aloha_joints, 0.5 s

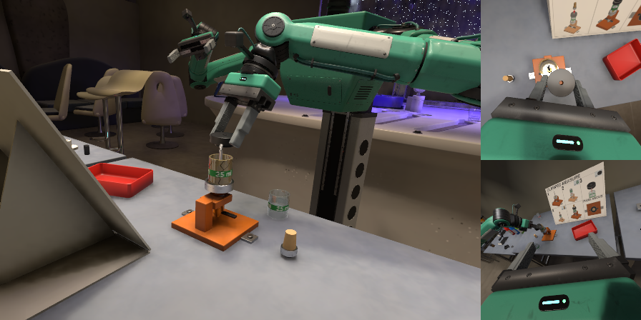R joints 48 61 -36 136 59 -50 -135, 537 -165 324, 69 63 -36, 57 -77 -28, 110. L joints 75 47 -74 104 -123 80 56, 680 233 162, 49 -1 -87, -1 -100 0, 53. Torso joints 634. Camera 1006 665 275, -62 -74 -28, -78 63 6
[1.303, 0.813, -1.290, 1.820, -2.151, 1.394, 0.974, 0.48, 0.839, 1.072, -0.633, 2.380, 1.036, -0.872, -2.360, 1.00, 0.634]

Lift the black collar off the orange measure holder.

[1.142, 0.775, -1.395, 1.913, -2.348, 1.285, 1.078, 0.43, 0.835, 1.073, -0.634, 2.380, 1.032, -0.869, -2.360, 1.00, 0.635]
